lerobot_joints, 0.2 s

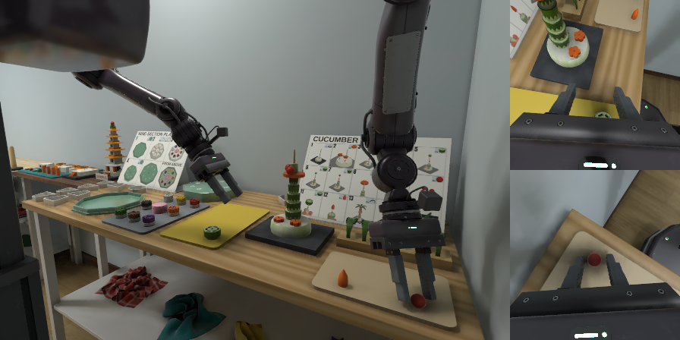R joints 63 67 -121 73 -57 -4 71, 239 -559 808, -37 -21 -90, -50 87 0, 36. L joints 66 17 -111 92 -23 -8 -117, 367 -144 904, 0 -65 -76, -100 -1 0, 61. Torso joints 871. Base. Camera -249 -471 1095, 91 38 -18, 39 -92 0
{"right_j1.pos": 63.4, "right_j2.pos": 67.5, "right_j3.pos": -121.5, "right_j4.pos": 73.1, "right_j5.pos": -57.1, "right_j6.pos": -4.0, "right_j7.pos": 71.2, "right_grip.pos": 33, "left_j1.pos": 66.2, "left_j2.pos": 17.3, "left_j3.pos": -111.1, "left_j4.pos": 92.4, "left_j5.pos": -23.4, "left_j6.pos": -8.3, "left_j7.pos": -117.5, "left_grip.pos": 55, "t1.pos": 871.5, "forward.pos": 0.0, "left.pos": 0.0, "turn_left.pos": 0.0}

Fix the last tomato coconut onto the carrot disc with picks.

{"right_j1.pos": 62.8, "right_j2.pos": 67.0, "right_j3.pos": -121.5, "right_j4.pos": 72.4, "right_j5.pos": -56.6, "right_j6.pos": -3.7, "right_j7.pos": 71.2, "right_grip.pos": 33, "left_j1.pos": 66.2, "left_j2.pos": 17.3, "left_j3.pos": -111.1, "left_j4.pos": 92.4, "left_j5.pos": -23.4, "left_j6.pos": -8.3, "left_j7.pos": -117.5, "left_grip.pos": 55, "t1.pos": 871.5, "forward.pos": 0.1, "left.pos": 0.0, "turn_left.pos": 0.0}
